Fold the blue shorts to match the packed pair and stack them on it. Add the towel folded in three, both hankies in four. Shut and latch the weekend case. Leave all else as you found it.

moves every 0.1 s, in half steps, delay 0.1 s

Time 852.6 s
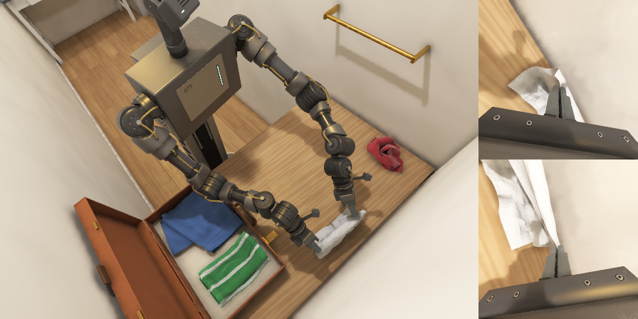C559 R534760295554573457541433438002e437733354 L574759326532573439478443421002e542704432

R501502498
hold
L502500501
hold
hold
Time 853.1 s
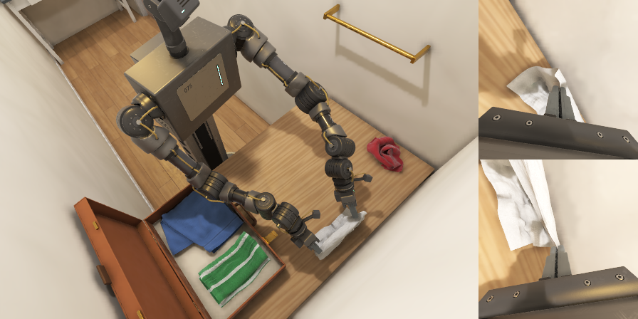C559 R535760295554573458541434438002e438732354 L574759326531573440478444420002e541703431

hold
R495488506 L495488506
R490476512497500497500 L488476514498500499500
R481460523495502496500 L482460524495498496500
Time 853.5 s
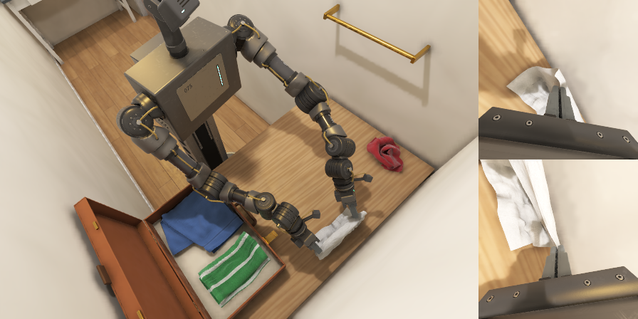C559 R535760295554573458541433438002e438732354 L574759326531573440478444420002e541703431

R474448530494502495500 L476450532494498495500
R468440538492502494500e459520486 L469440539492500494500
R464436543490500494500 L464436545491500492500
R459440549490500494500 L460440550491500492500
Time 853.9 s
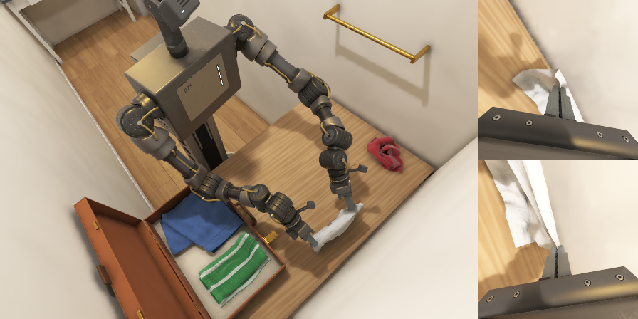C559 R530750300556569454538430440002e432736354 L569750332534570437477441422002e546706441

R457444550492500494500 L456446552491500492500
R456454555492502494500 L456454555492500494500
R456460557494502495500 L455462556494500495500
R454466561494500495500 L452466559495498496500
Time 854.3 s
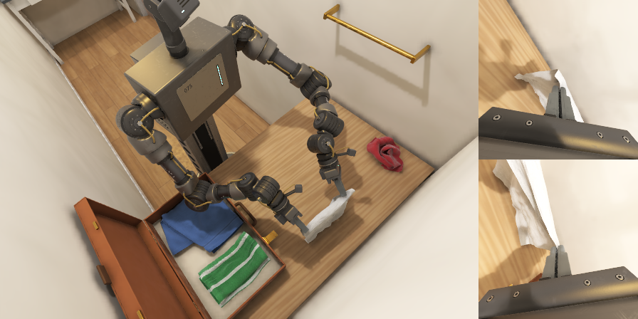C559 R522739311559563450534424445002e422737345 L561738342538564433474438426002e549709452

R453468562495500496500e479400358 L449470559495498496500
R448472564495500496500 L447472562495500496500
R445476561 L447476562495500496500
R447484562498500499500e535360419 L451482561495500496500
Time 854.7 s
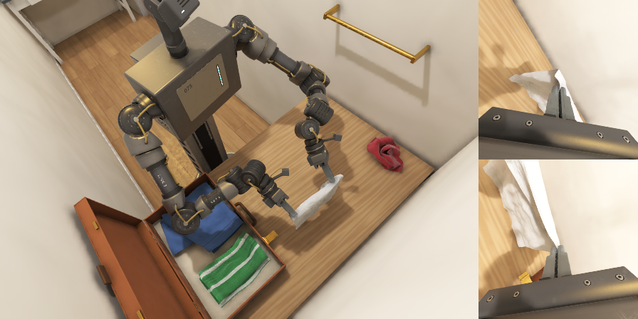C559 R513732323561559447531420448002e417718317 L551732354540560431472436429002e549713460

R452488556497502497500e541378448 L455488556e496510507
R462490541496502499500e537408471 L464494545498500499500e508490499
R471496531e540432490 L474498530498500499500e518476494
R484498515e534452497 L487500515e516478493
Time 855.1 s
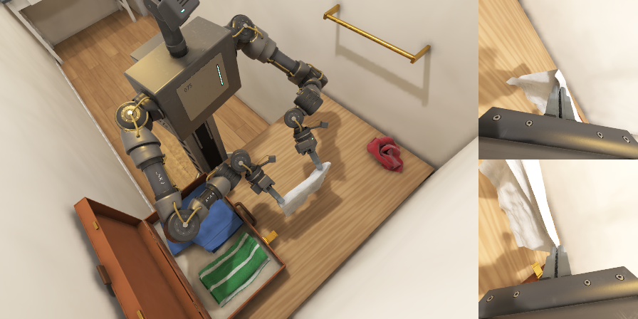C559 R503730335562556446529419450002e424693305 L542729366541557429471434431002e548715463

Re520474498 Le507488495
hold
hold
R500498500498500499500
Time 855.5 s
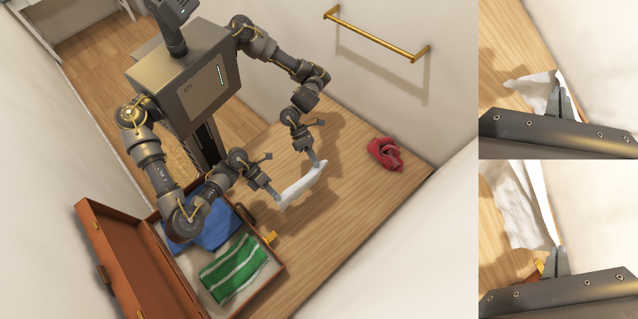C559 R501730337562557446530419449002e428687305 L541729368541557429471434431002e550712462

hold
hold
hold
hold
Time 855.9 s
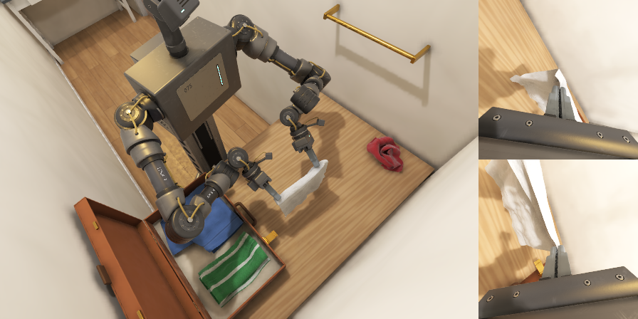C559 R501729337562556445530419450002e428686305 L541729368541557429471434431002e550712462

hold
hold
hold
hold
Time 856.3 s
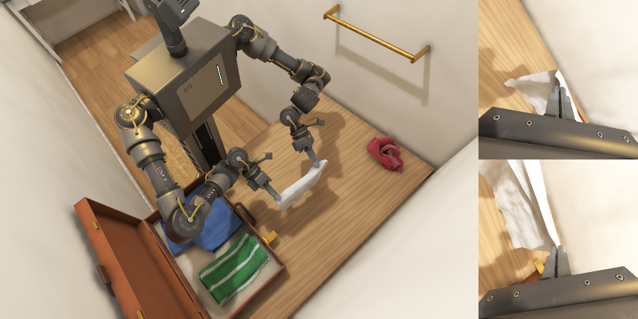C559 R501729337562556446530419450002e428686305 L541729368541557429471434431002e550712462

hold
hold
hold
hold
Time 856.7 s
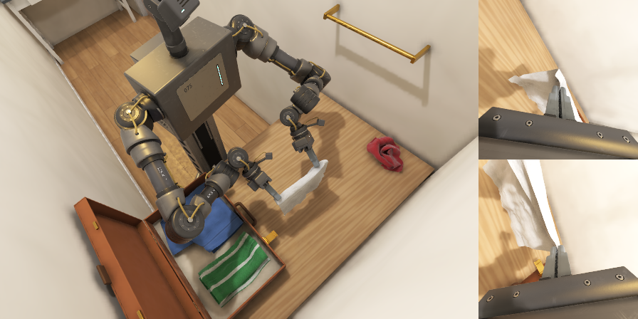C559 R501730337562556446530419450002e428686305 L541729368541557429471434431002e550712462

hold
hold
hold
hold
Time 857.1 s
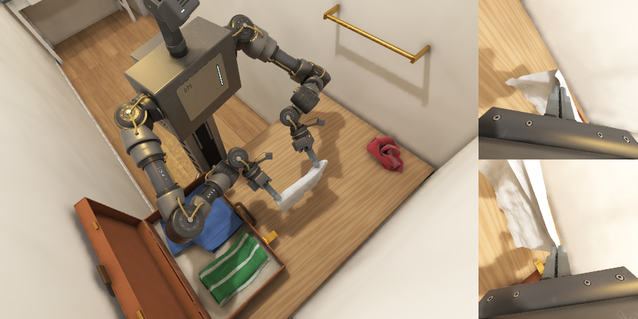C559 R501730337562556446530419450002e428686305 L541729368541557429471434431002e550712462

hold
hold
hold
hold
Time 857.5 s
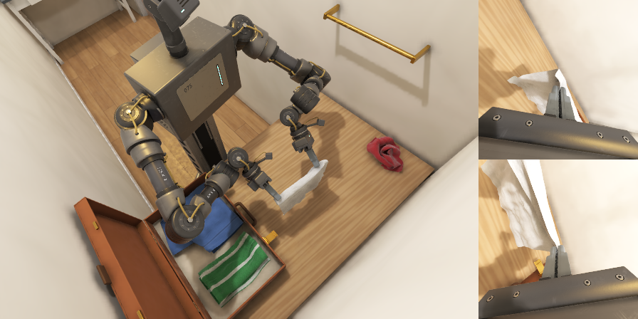C559 R501730337562556446530419450002e428686305 L541729368541557429471434431002e550712462

R505504494 L504504493
R512508486 L510508485502500501500
R521512476502500501500 L519514477
R527516465503500503500 L526514470502500501500
